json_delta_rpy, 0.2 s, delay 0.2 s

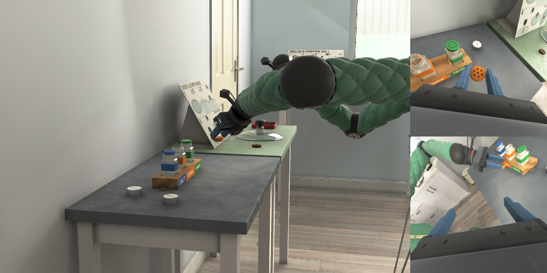R 650 -46 1006, -9 87 -49, 91 -13 -39, 110. L 770 199 891, 68 -44 -59, -55 -84 0, 34. Camera 112 1831 1188, 39 -90 -17, -92 -40 -1

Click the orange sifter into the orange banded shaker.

{"right": {"position": {"x": 0.0, "y": -0.1, "z": 0.0}}, "left": {"position": {"x": 18.4, "y": 43.0, "z": 4.8}, "rotation": {"roll": -0.3, "pitch": 0.0, "yaw": 4.5}, "grip": 0.22}}
